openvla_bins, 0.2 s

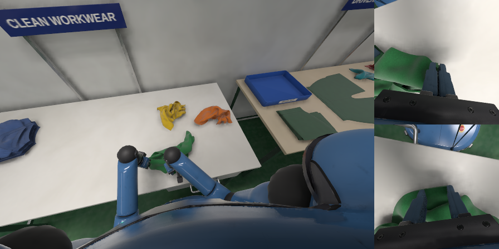R -65 263 759, 0 57 82, -84 44 -31, 41. L -232 228 731, 4 47 88, -97 -18 14, 7. Base. Head -12 55. Camera 1617, 0 -57 -82

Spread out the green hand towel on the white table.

128 132 134 128 128 128 112 128 128 128 128 128 128 12 128 128 128 128 128
